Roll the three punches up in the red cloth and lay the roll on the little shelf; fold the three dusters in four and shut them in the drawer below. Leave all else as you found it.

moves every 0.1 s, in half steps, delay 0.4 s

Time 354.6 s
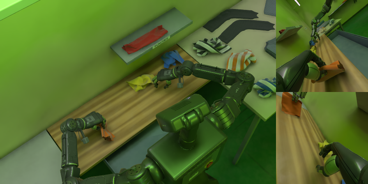C557 R511892518483599504404483521034t515523624i524571625m506571625r490540566l479539560e612844483 L434884450518597514423523441002t516467625i525451625m508450626r490457556l478458551e411849358

L575484497492500509500
L574488496492500509500
L573494493493500508500
L572496490495500504500
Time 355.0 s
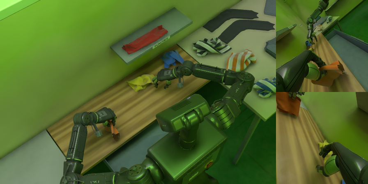C557 R511892518483599504404483520034t515523624i524571625m506571625r490540566l479539560e612844483 L448879451510599508421512439002t516467625i525451625m508450626r490457556l478458551e411846363

L574502487498500503500
L575506485498500503500
L576510483
L574514482499500502500
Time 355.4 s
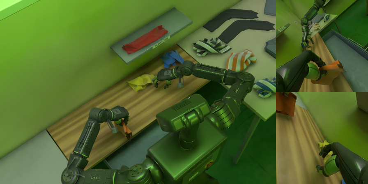C557 R511892518483599504404483521034t515523624i524571625m506571625r490540566l479539560e612844483 L464878450504600503421505439002t516467625i525451625m508450626r490457556l478458551e412846369

L569516484499500502500e515512531
L563518485498500503500
R499496497 L552520490
L545524493
